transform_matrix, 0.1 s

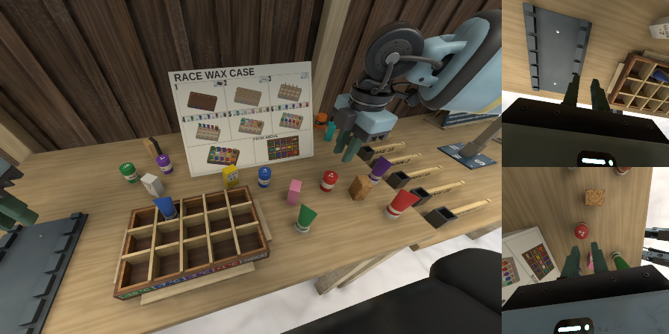R 469 -320 148, 0 -1 -100, -100 0 0, 22. L 467 320 148, 0 0 -100, 0 -100 0, 22. Base. Head -16 45. Camera 213 -22 426, 68 -19 -71, -27 -96 0
right matrix: 0.000 -1.000 0.003 0.469 -1.000 0.000 -0.011 -0.320 0.011 -0.003 -1.000 0.148; gripper: 0.022
left matrix: 1.000 -0.002 0.002 0.467 -0.002 -1.000 -0.003 0.320 0.002 0.003 -1.000 0.148; gripper: 0.022
base: 0.000 0.000 0.000
head: -0.271 0.784

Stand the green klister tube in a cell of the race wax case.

right matrix: 0.000 -1.000 0.002 0.470 -1.000 0.000 -0.011 -0.320 0.011 -0.002 -1.000 0.148
left matrix: 1.000 -0.002 0.001 0.467 -0.002 -1.000 -0.002 0.320 0.001 0.002 -1.000 0.147
base: 0.012 -0.029 0.000
